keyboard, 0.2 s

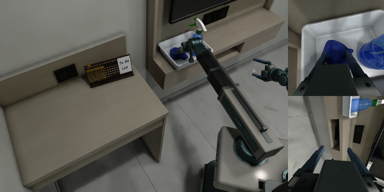R 644 992 941, -25 51 82, -12 -86 50, 79. L 226 1061 1139, -23 80 55, 92 0 38, 59. Camera 1068, 0 80 60, 100 0 0

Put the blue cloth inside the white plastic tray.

L> z10
